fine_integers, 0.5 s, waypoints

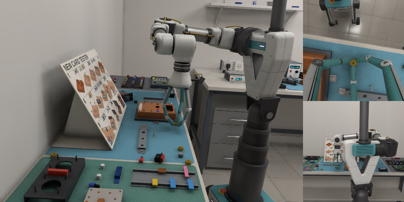R 446 114 30, 0 0 -100, 54 84 0, 13, tips 0 -13 199, 10 6 199, -12 7 199. Base. Camera 739 961 398, -21 -93 -31, -98 20 6
44633,11356,2967,8862,30119,7,1321,0,-1294,19882,1045,642,19929,-1201,683,19921,0,0,0

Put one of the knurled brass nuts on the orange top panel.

44564,7860,5622,8657,30223,-13,0,0,-888,19759,497,369,19758,-615,357,19693,1,12,0
